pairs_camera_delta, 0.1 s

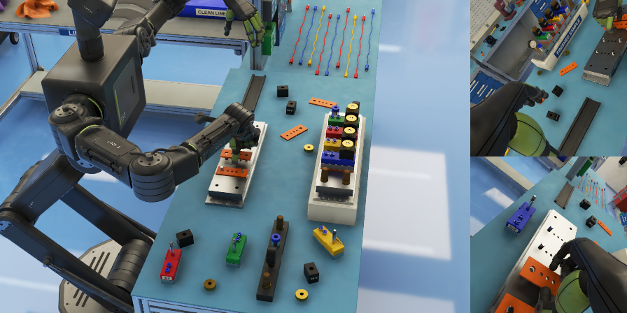R 7 -1 1746, -3 80 61, 20 -59 78, 16, tips 17 25 107, 17 67 108, 6 45 64, -10 42 57, -22 41 52. L 17 -367 1955, 3 79 61, -74 -40 54, 96, tips 15 12 123, 21 -106 124, 4 -106 125, -13 -107 122, -28 -104 102. Base. Camera 1122, -3 -79 -62

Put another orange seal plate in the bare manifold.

R: position x=+0 y=+5 z=+4 grip=-15 thumb thumb_x=+0 thumb_y=+2 thumb_z=-2 index index_x=+1 index_y=-5 index_z=-2 middle middle_x=+0 middle_y=-1 middle_z=+1 ring ring_x=-1 ring_y=+0 ring_z=+1 little little_x=+1 little_y=+0 little_z=+0 | L: position x=+0 y=+0 z=+0 | base forward=+0 left=+0 turn_left=+0.0
